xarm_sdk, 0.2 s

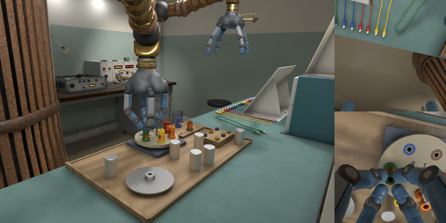R 444 -163 98, 0 0 -100, 94 34 0, 17, tips 0 -19 179, 19 0 179, 0 17 179, -17 -1 178. L 778 326 338, 0 0 -100, 37 -93 0, 195, tips 0 110 179, 110 0 179, 0 -110 179, -110 0 179. Camera 548 -838 330, -5 96 -26, 100 6 3
right.set_servo_cartesian([444.3, -163.0, 97.9, -179.8, 0.1, 110.0])
right.set_gripper_position(74)
right.move_thumb(0.0, -19.3, 178.9)
right.move_index(19.3, -0.2, 179.0)
right.move_middle(-0.1, 17.2, 178.7)
right.move_ring(-17.4, -0.8, 178.4)
left.set_servo_cartesian([777.6, 326.0, 338.2, -179.9, 0.1, 21.7])
left.set_gripper_position(850)
left.move_thumb(0.0, 109.7, 178.8)
left.move_index(109.8, 0.0, 178.8)
left.move_middle(0.0, -109.8, 178.8)
left.move_ring(-109.8, 0.0, 178.8)

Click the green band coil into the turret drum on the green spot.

right.set_servo_cartesian([447.6, -158.3, 133.5, -179.7, 0.1, 110.0])
right.set_gripper_position(125)
right.move_thumb(0.0, -27.5, 178.4)
right.move_index(27.4, -0.2, 178.5)
right.move_middle(-0.1, 26.3, 178.2)
right.move_ring(-26.5, -0.8, 178.4)
left.set_servo_cartesian([777.5, 326.3, 337.7, -179.9, 0.1, 21.8])
